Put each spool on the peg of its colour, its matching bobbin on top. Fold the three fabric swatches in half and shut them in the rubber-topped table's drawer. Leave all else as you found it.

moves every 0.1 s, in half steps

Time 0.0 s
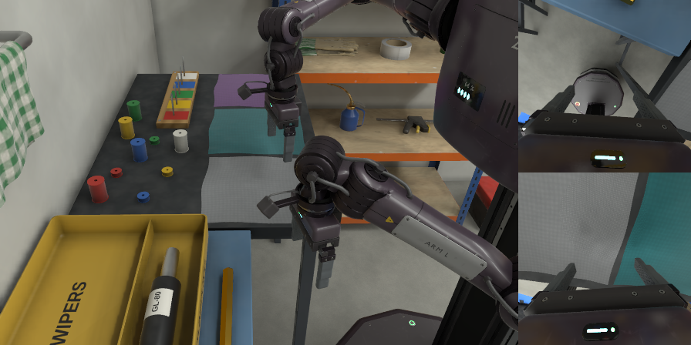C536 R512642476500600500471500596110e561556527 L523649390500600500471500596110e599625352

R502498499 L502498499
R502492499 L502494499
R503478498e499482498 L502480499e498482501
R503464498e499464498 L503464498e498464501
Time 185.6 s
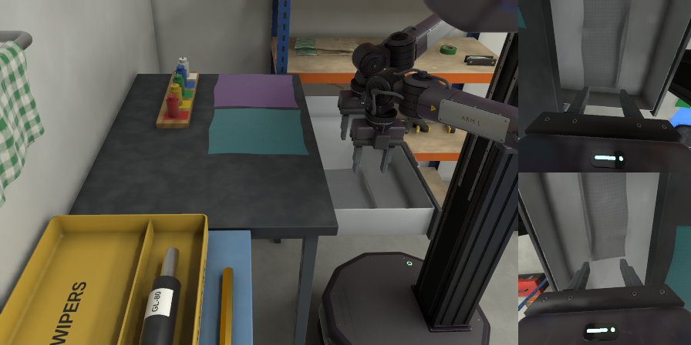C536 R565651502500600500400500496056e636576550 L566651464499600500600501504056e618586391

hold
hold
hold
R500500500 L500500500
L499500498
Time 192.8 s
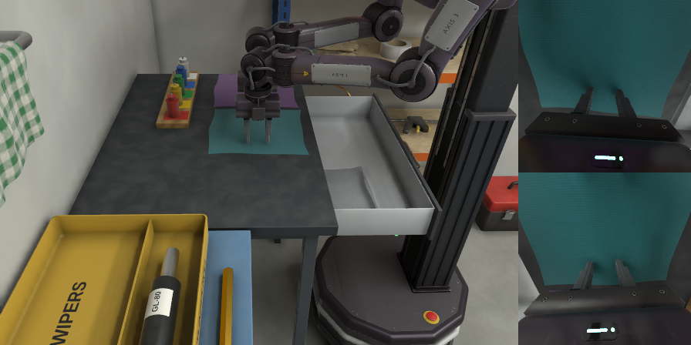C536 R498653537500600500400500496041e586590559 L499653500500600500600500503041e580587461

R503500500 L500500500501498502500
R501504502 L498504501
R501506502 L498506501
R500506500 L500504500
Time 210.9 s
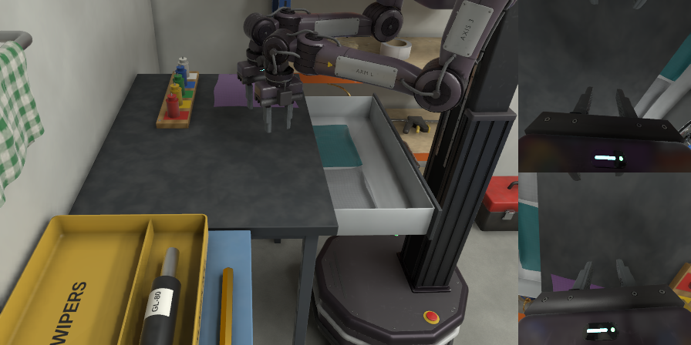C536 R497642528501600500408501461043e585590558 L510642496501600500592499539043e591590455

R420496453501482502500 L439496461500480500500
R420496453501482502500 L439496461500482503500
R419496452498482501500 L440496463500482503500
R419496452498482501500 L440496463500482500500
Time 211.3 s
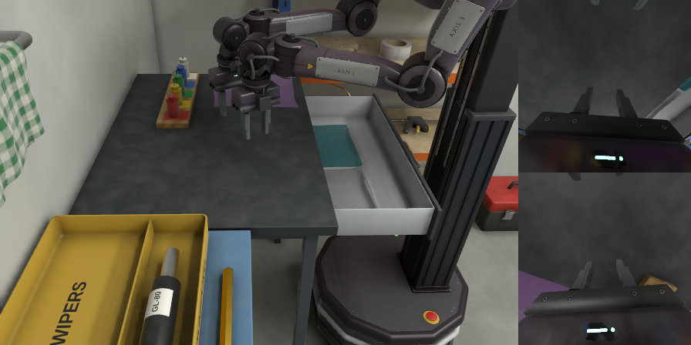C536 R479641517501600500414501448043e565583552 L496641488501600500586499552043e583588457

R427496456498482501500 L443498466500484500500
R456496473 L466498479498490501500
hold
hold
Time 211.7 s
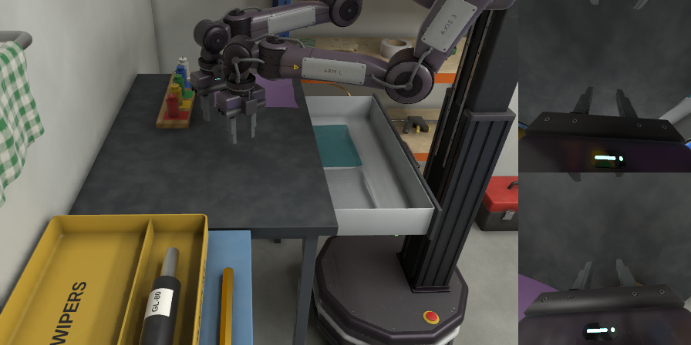C536 R470641512501600500418501443043e554576547 L489641484501600500582500557043e576586458

hold
hold
hold
hold
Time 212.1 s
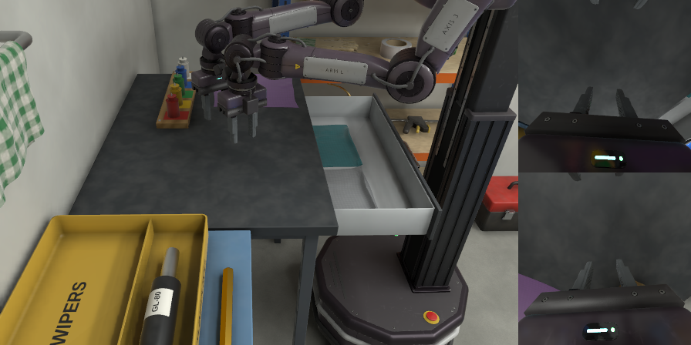C536 R471641513500600500418500443043e554576548 L490641484501600500582500557043e576586458

R501500502 L500500500
hold
hold
hold
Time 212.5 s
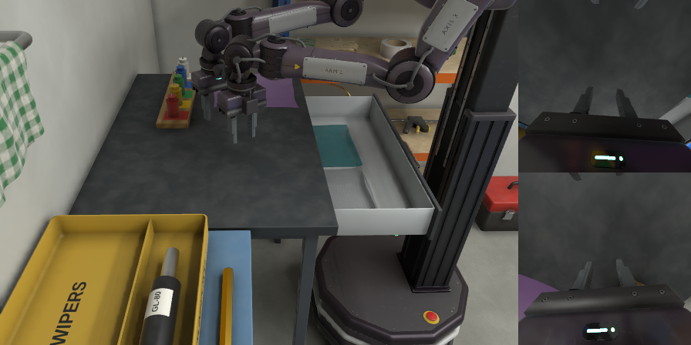C536 R471641513500600500418500443043e554576548 L489641484500600500582500557043e576586458

B500500497
B500498487
B501496473
L502498503500500500500 B502494460
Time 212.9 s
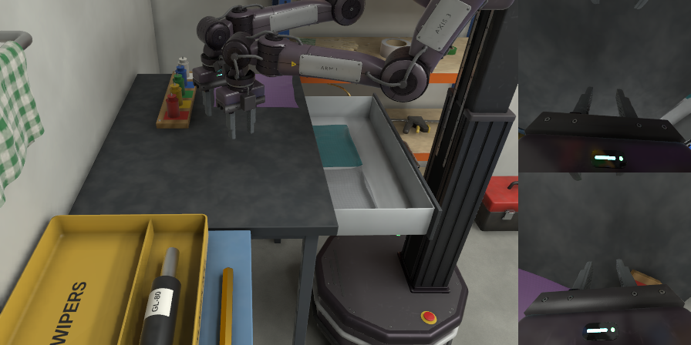C536 R471641521500600500415500448043e555576551 L488641491500600500585500552043e574586460

L502498506 B502493449
B502492439
B502491432
B502490429
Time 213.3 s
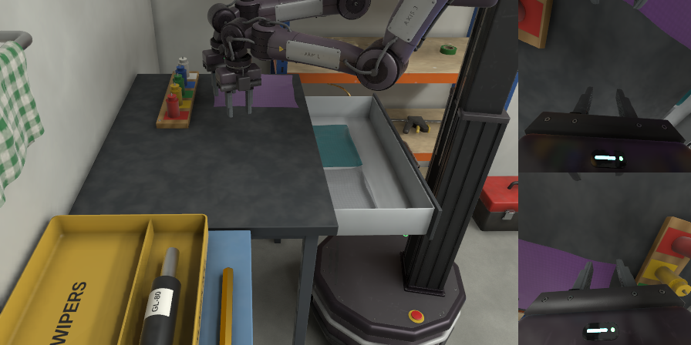C536 R475641553500600500406500465043e563576564 L486641521501600500594499535043e565586472

B502489427
B502490428
B501491432
B501491439
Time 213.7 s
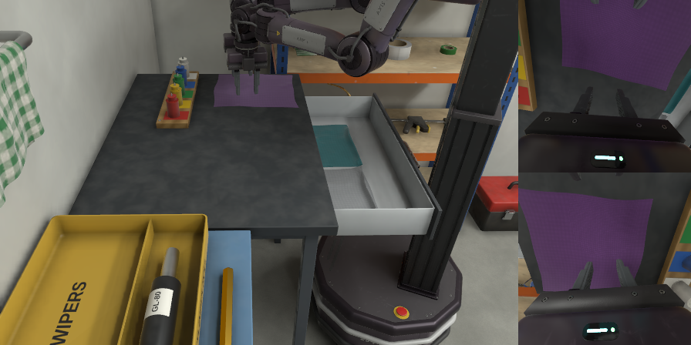C536 R488641587500600500401500486043e576576579 L492641553501600499599500514043e558586488

B502492448
B502494458
B501497471
B500498485
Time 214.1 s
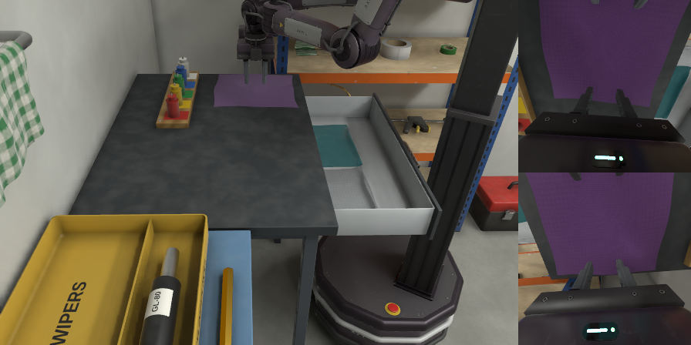C536 R497641603500600499400500498043e585576586 L497641569500600499600500503043e555586499

hold
hold
hold
hold
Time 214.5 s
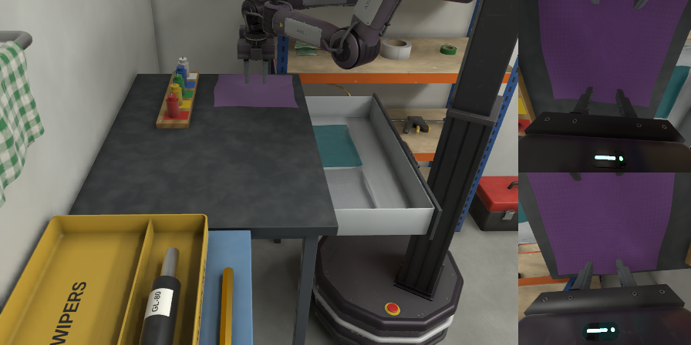C536 R497641603500600500400500498043e586576587 L497641568500600500600500502043e556586499

hold
hold
hold
hold
R497528492500498500500 L498528491500498500500
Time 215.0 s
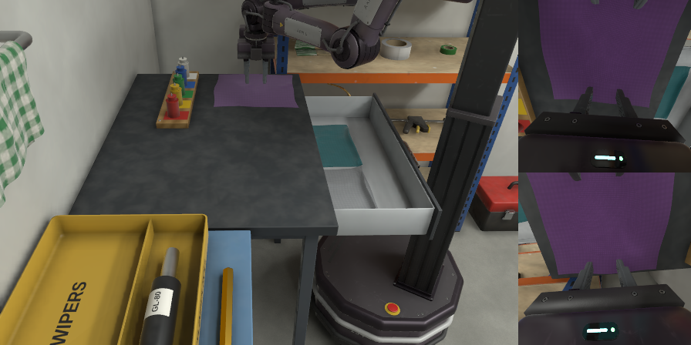C536 R497641603500600500400500498043e586576587 L497641569500600500600500502043e556586499

R492556486 L494556487501498502500
R494552489501498502500 L497556490
R498534497 L499536496
R503520500 L502520499
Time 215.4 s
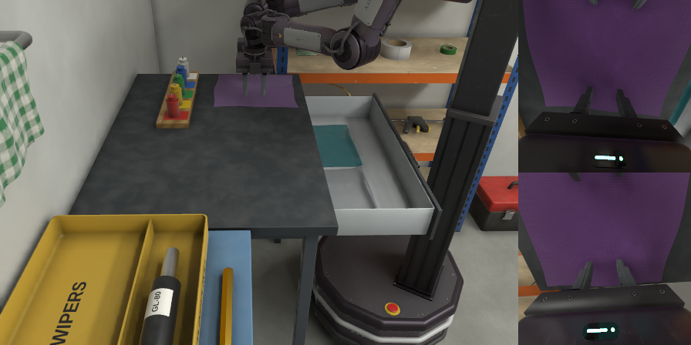C536 R495652601500600500400500496043e582573587 L496652567500600500600500503043e556586499

R504510499 L504510499
hold
L502500499
hold
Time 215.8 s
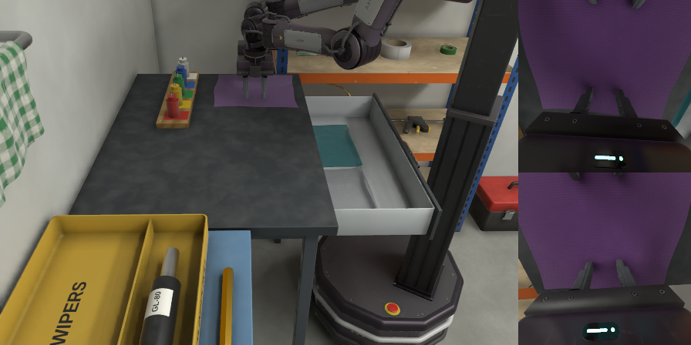C536 R496653601500600500400500496043e582573587 L496654567500600500600500503043e556586499

hold
hold
hold
L504496499
R506496498 L506496498
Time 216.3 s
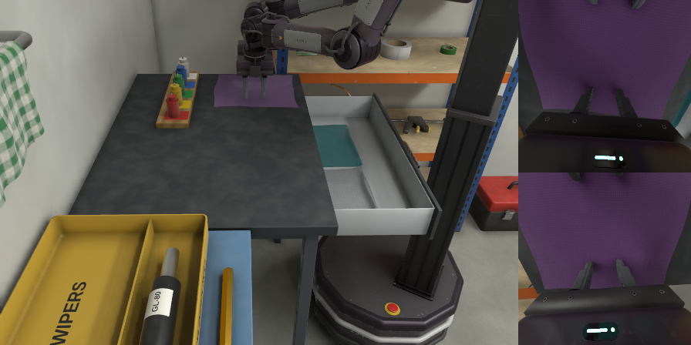C536 R496653601500600500400500496043e582573587 L496653567500600500600500503043e556586499

hold
hold
hold
R502502499 L497502500500498500500
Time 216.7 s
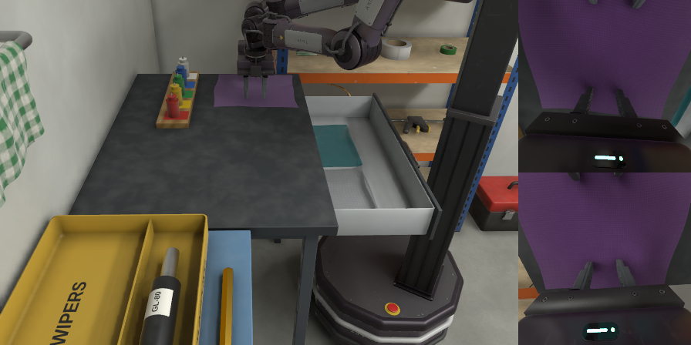C536 R496653601500600500400500496043e583573587 L497653567500600500600500503043e556587499

R500504500499500498500 L497504500
R500504500 L500504500
R502502499 L502504499
R504502499 L502502499
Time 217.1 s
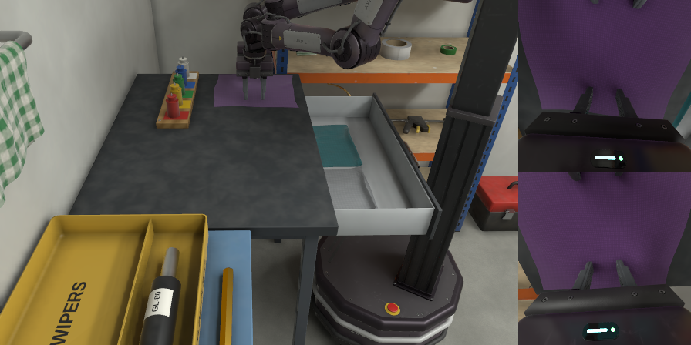C536 R496654601501600500400500496043e581572588 L496654567500600500600500504043e556586499

R504502499500500500497 L502502499500500500497
hold
hold
R504502499500498500496 L502502499500500500496
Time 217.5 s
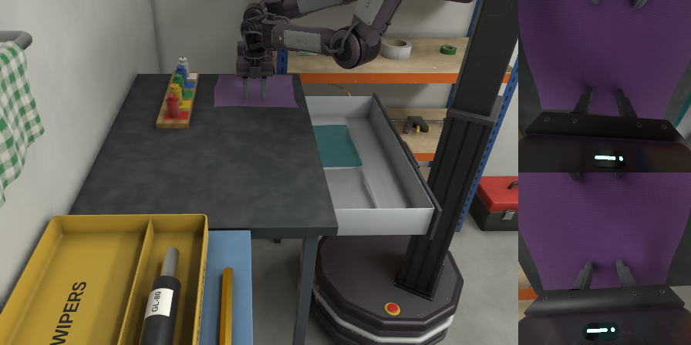C536 R496654602500600500400500496043e581572588 L496654567500600500600500504040e556586500

R504502499500498500509 L502502499500500500509
R504502499500500500500
hold
hold
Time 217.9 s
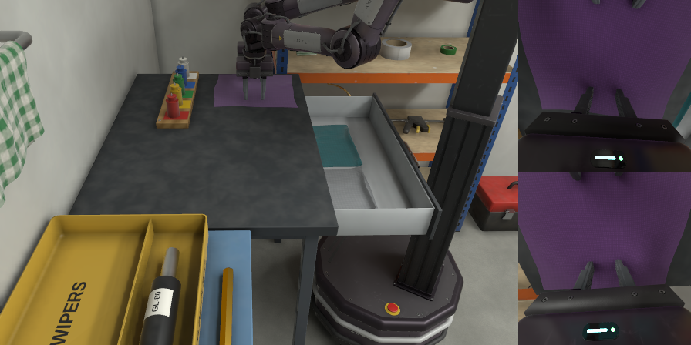C536 R496654602500600500400500496041e581572588 L496654567500600500600500504041e556586500

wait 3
R504502499500500500490 L502502499500500500490
R504502499500500500490 L502502499500500500490
R504502499500500500490 L502502499500500500490
hold
hold
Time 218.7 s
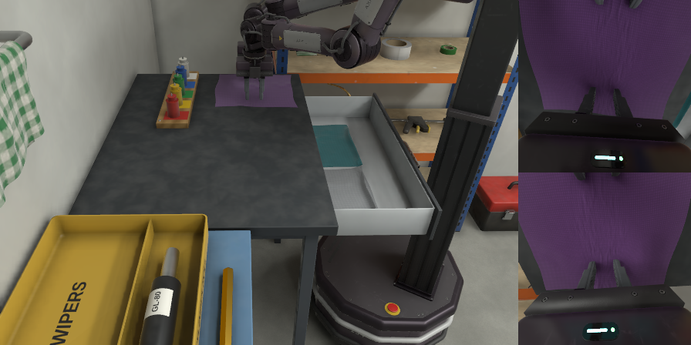C536 R496654602500600500400500496032e581572588 L496654567500600500600500504032e556586500

R504502499500500500503
R504502499500500500494 L502502499500500500494
R504502499500500500490
R504502499500500500490
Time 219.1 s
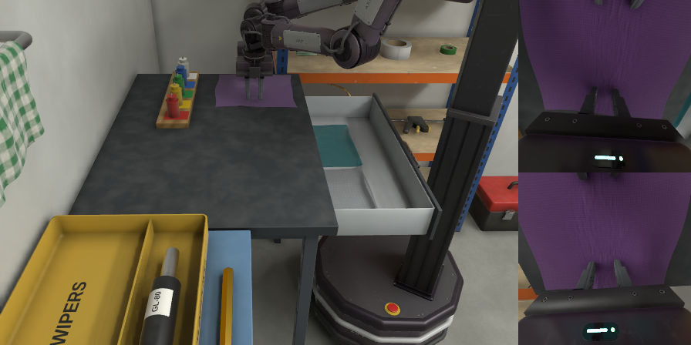C536 R495654602500600500400500496031e581572588 L496654567500600500600500504026e556586500

R504502499500500500490
R504502499500500500503
hold
R504502499500500500490 L503502498500500500491
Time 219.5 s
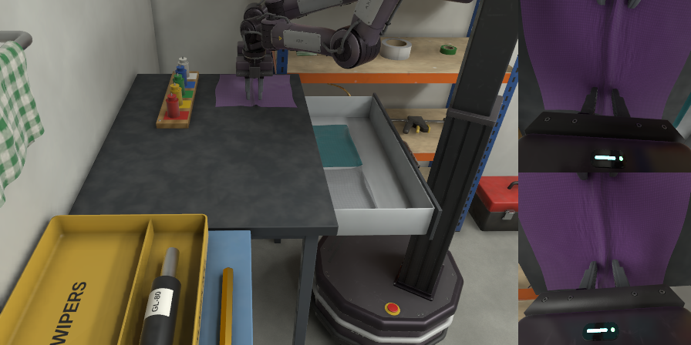C536 R495654601500600500400500496028e581572588 L496654567500600500600500504020e556586500

R504502499500500500490
R504502499500500500490 L502502499500500500503
hold
R504502499500500500503
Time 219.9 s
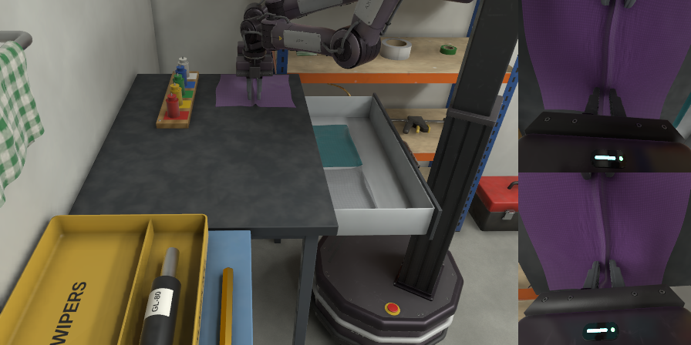C536 R496654602500600500400500496019e581572588 L496654567500600500600500504018e556586500

hold
R504502499499500498490 L502502499500500500490
R504502499499500498490 L503502498500500500490
R504502499500500500490 L502502499500500500490
